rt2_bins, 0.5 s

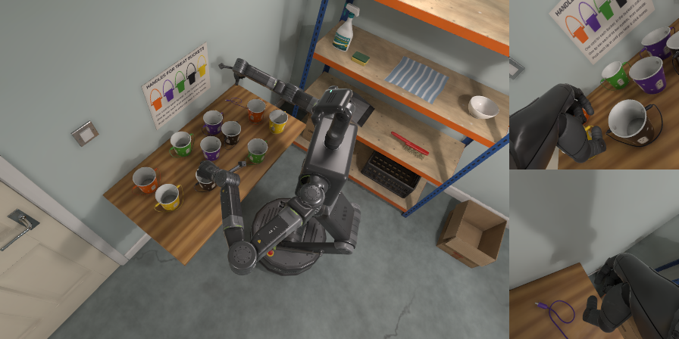R 593 -512 938, 5 1 -100, 26 -96 0, 11, tips 17 29 106, 17 65 107, 7 44 74, -10 40 66, -22 39 59. L 469 172 1007, 23 -11 -97, -87 41 -26, 11, tips 18 -29 106, 18 -65 108, 7 -43 74, -10 -40 66, -21 -39 60. Base. Camera 124 749 2143, 12 -51 -85, -94 -33 7

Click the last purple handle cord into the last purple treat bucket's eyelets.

0 127 128 129 127 128 128 226 128 128 128 128 128 128 128 128 128 128 128 128 128 128 128 127 128 129 128 128 128 226 128 128 128 128 128 128 128 128 128 128 128 128 128 128 128 138 135 140
